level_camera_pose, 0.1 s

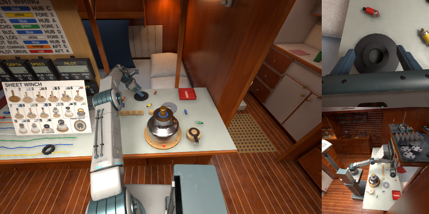R -148 603 815, 54 82 17, 29 1 -96, 82. Base. Head -89 43. Camera 653, 0 68 73, 100 0 0
R463651454554582517529501404082 B500500500 E500500

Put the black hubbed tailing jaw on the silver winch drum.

R462654454554582518530501404082
